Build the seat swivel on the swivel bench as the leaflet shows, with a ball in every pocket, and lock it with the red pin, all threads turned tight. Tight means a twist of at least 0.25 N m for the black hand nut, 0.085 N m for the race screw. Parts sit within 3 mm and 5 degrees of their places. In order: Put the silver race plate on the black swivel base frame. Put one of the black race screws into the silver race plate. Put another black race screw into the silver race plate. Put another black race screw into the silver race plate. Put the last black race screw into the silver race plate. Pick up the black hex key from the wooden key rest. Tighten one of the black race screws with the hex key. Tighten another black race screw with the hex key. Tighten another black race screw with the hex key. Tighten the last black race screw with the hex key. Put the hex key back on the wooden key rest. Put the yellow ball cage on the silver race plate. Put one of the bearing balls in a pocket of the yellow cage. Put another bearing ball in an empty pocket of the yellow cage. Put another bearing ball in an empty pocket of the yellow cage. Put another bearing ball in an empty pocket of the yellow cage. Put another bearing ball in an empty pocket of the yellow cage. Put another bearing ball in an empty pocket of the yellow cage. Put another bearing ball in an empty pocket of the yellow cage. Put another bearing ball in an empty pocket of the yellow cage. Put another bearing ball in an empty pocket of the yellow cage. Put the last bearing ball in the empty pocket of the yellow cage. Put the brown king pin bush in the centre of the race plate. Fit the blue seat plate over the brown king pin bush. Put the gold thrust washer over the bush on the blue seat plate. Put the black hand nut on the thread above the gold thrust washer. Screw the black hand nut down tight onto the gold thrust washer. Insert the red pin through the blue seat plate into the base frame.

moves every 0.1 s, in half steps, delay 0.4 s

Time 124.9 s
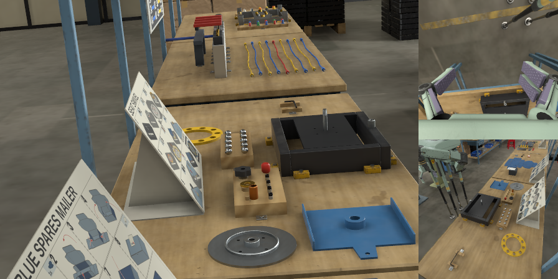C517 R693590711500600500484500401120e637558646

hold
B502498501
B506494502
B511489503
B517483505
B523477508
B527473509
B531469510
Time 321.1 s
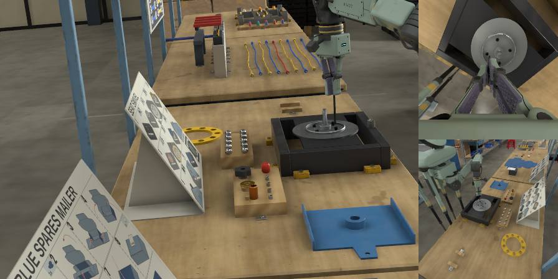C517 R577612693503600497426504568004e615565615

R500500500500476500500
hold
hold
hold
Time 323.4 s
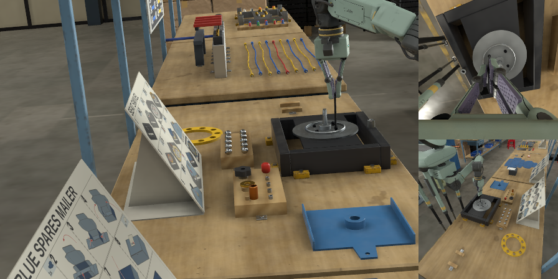C517 R577614691503600498420504559004e612573612

R500500497499614501500e504498498
R499500499500616500500e503504497
R499500499500616500500e504506496
R499500499500616500500e508504494
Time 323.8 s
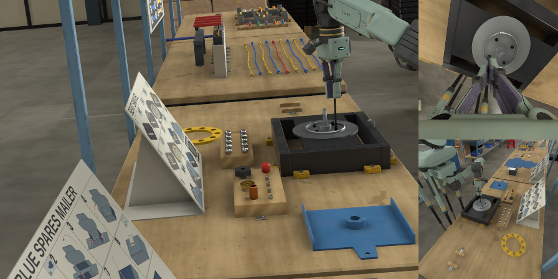C517 R577614691501600496482504598004e611574612

R499500499500614500500e511502494
R499500499500614500500e510504495
R499500499500618500500e507506495
R499500501500618500500e504506496
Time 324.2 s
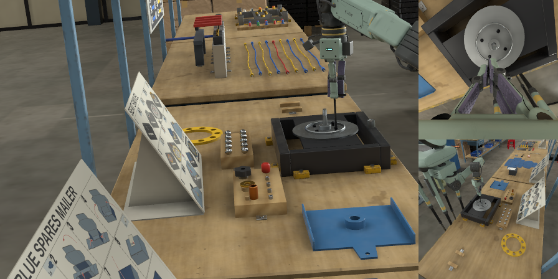C517 R577614690497600497564504576004e612575611

R499500501500618500500e505502497
R499500501500614500500e505502497
R499500499500616500500e501506499
R500500500499618501500e499506499
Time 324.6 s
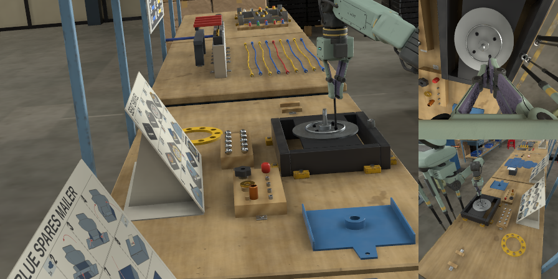C517 R576614690496600500600504500004e614576610

R499500501499616501500e497502500
R499500501499616501500e496500502
R499500501500616500500e497496503
R500500500499616501500e497494503
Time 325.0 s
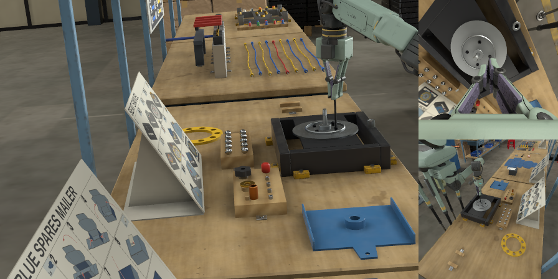C517 R576614690498600503565504424004e614578609

R500500500499618501500e493496505
R500500500499618501500e480514504
R500500503500608500500e466534505
R500500503500560500500
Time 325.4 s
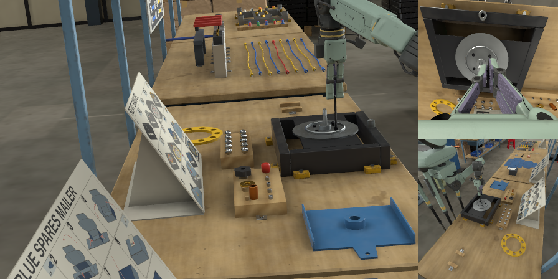C517 R576614691501600504484504401004e613577610

R500500500501512501500
R500498500501494501500
R500496500
R500492500
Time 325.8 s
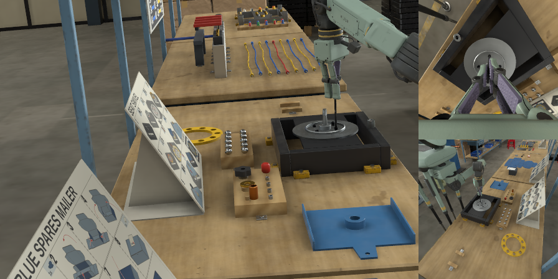C517 R576614691503600502423504436004e608582611

R500492500500492500500
R499494499500452500500
R499498499500408500500e548442497
R500500500500386500500e551440500
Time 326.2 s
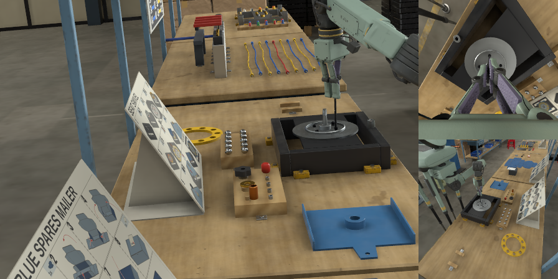C517 R576613691503600503425504434004e609581611

R500500500500384500500
R500500497500384500500e533468502
R500498497500384500500e513492498
R500500497501384501500e503506497
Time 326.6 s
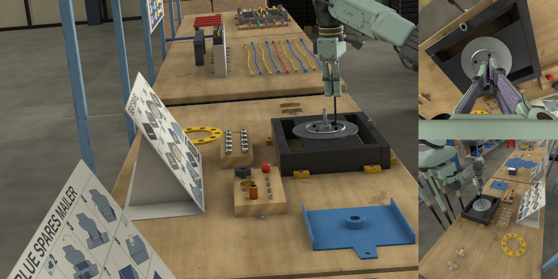C517 R576613691500600503484504401004e616572611

R501500499500384500500e503498500
R501500499500384500500e501496501
R500500500500384500500e500492503
R500500500500384500500e500492503
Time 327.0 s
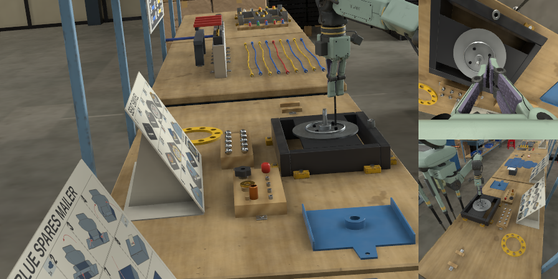C517 R576613690498600503556504417004e621568611

R503500500500382500500e499492504
R503500500500384500500e492498503
R501500501500384500500e489500503
R500500500500386500500e490500505
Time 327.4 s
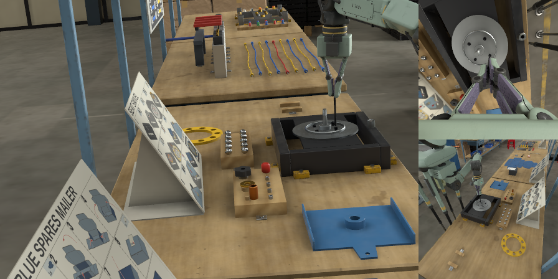C517 R576613690496600500599504490004e621566612

R500500500500382500500e490498505
R501500501500384500500e490498505
R501500501500382500500e490498505
R501500501500384500500e495498503
